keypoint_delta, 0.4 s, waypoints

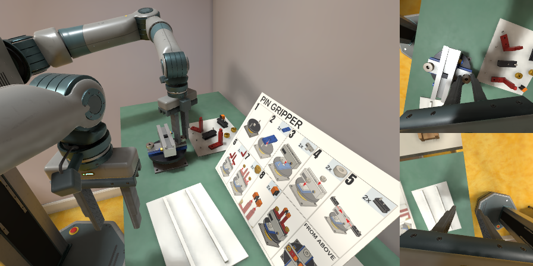R -175 371 257, 0 100 1, -100 0 -3, 64. L -80 430 634, 0 100 0, 71 0 71, 25. Base. Camera 519, -2 55 84, 100 3 0

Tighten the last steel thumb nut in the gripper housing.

R500500500 L500499500509501513491501488 B500500500
